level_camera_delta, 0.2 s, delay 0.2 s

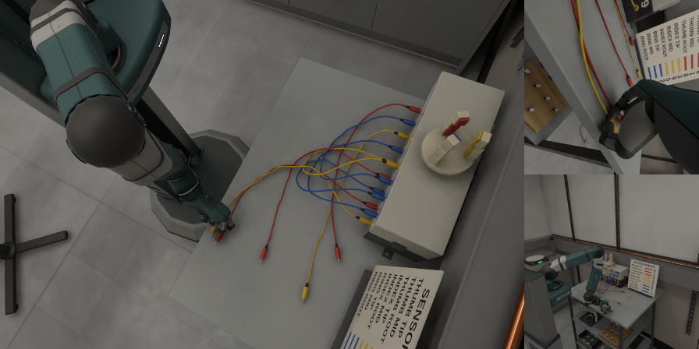R -254 946 162, -19 89 -42, 90 -1 -44, 2, tips 18 34 107, 19 58 106, 7 44 65. Base. Camera 945, -13 94 31, 99 13 0

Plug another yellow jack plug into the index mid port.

R543493481501493501498t503522485i504482489m500501497 B500500500
